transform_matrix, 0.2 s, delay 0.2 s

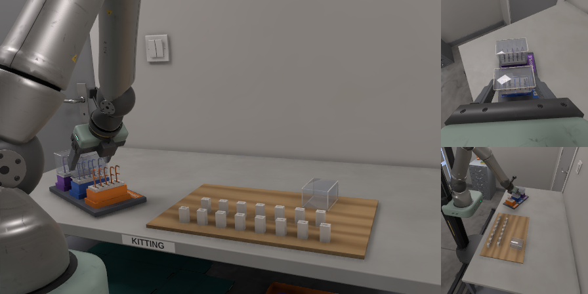R 454 216 96, 28 64 -71, 91 -41 -1, 78. Base. Camera -342 -499 359, 88 41 -23, 41 -91 -5
matrix: 0.295 0.914 0.280 0.454 0.648 -0.406 0.644 0.216 0.702 -0.009 -0.712 0.096; gripper: 0.078
base: 0.000 0.000 0.000

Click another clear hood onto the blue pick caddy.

matrix: 0.295 0.914 0.280 0.454 0.648 -0.406 0.644 0.217 0.703 -0.008 -0.712 0.090; gripper: 0.074
